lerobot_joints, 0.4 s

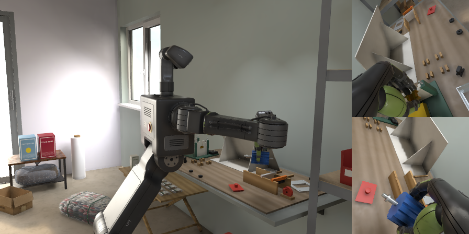R joints 85 62 -86 123 83 -53 8, 416 -146 200, 1 1 -100, 57 82 2, 53, tips 16 14 124, 23 82 125, 5 81 125, -10 43 56, -22 42 51. L joints 84 81 -88 52 130 -89 -96, 392 582 188, 2 -2 -100, -41 91 -3, 14, tips 15 -32 125, 21 -61 126, 4 -61 126, -12 -55 122, -28 -56 109. Torso joints 425. Base. Camera -404 -1256 571, 35 93 -14, 94 -35 0
{"right_j1.pos": 85.0, "right_j2.pos": 61.6, "right_j3.pos": -85.9, "right_j4.pos": 123.1, "right_j5.pos": 83.2, "right_j6.pos": -53.4, "right_j7.pos": 7.6, "right_grip.pos": 55, "right_thumb_x.pos": 16.0, "right_thumb_y.pos": 13.9, "right_thumb_z.pos": 124.3, "right_index_x.pos": 23.2, "right_index_y.pos": 81.8, "right_index_z.pos": 125.4, "right_middle_x.pos": 5.3, "right_middle_y.pos": 81.4, "right_middle_z.pos": 125.3, "right_ring_x.pos": -10.5, "right_ring_y.pos": 42.7, "right_ring_z.pos": 56.2, "right_little_x.pos": -22.0, "right_little_y.pos": 41.6, "right_little_z.pos": 51.0, "left_j1.pos": 84.4, "left_j2.pos": 80.9, "left_j3.pos": -87.9, "left_j4.pos": 52.2, "left_j5.pos": 130.0, "left_j6.pos": -89.5, "left_j7.pos": -96.1, "left_grip.pos": 15, "left_thumb_x.pos": 15.2, "left_thumb_y.pos": -31.7, "left_thumb_z.pos": 124.6, "left_index_x.pos": 20.7, "left_index_y.pos": -60.6, "left_index_z.pos": 126.1, "left_middle_x.pos": 3.9, "left_middle_y.pos": -61.1, "left_middle_z.pos": 125.5, "left_ring_x.pos": -12.4, "left_ring_y.pos": -55.1, "left_ring_z.pos": 121.6, "left_little_x.pos": -27.7, "left_little_y.pos": -56.2, "left_little_z.pos": 109.1, "t1.pos": 425.1, "forward.pos": 0.0, "left.pos": 0.0, "turn_left.pos": 0.0}

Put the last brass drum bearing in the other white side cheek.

{"right_j1.pos": 84.8, "right_j2.pos": 62.5, "right_j3.pos": -85.8, "right_j4.pos": 123.0, "right_j5.pos": 83.9, "right_j6.pos": -53.0, "right_j7.pos": 6.5, "right_grip.pos": 39, "right_thumb_x.pos": 19.5, "right_thumb_y.pos": 56.1, "right_thumb_z.pos": 111.2, "right_index_x.pos": 21.8, "right_index_y.pos": 59.4, "right_index_z.pos": 121.4, "right_middle_x.pos": 5.5, "right_middle_y.pos": 58.4, "right_middle_z.pos": 119.0, "right_ring_x.pos": -10.7, "right_ring_y.pos": 43.0, "right_ring_z.pos": 56.1, "right_little_x.pos": -21.6, "right_little_y.pos": 41.6, "right_little_z.pos": 51.0, "left_j1.pos": 84.8, "left_j2.pos": 81.4, "left_j3.pos": -87.8, "left_j4.pos": 53.9, "left_j5.pos": 129.5, "left_j6.pos": -89.0, "left_j7.pos": -95.0, "left_grip.pos": 0, "left_thumb_x.pos": 15.3, "left_thumb_y.pos": -34.0, "left_thumb_z.pos": 123.8, "left_index_x.pos": 20.6, "left_index_y.pos": -58.4, "left_index_z.pos": 125.5, "left_middle_x.pos": 4.1, "left_middle_y.pos": -60.0, "left_middle_z.pos": 125.1, "left_ring_x.pos": -12.4, "left_ring_y.pos": -55.1, "left_ring_z.pos": 121.6, "left_little_x.pos": -27.6, "left_little_y.pos": -56.2, "left_little_z.pos": 109.1, "t1.pos": 425.2, "forward.pos": 1.1, "left.pos": 77.6, "turn_left.pos": -3.8}
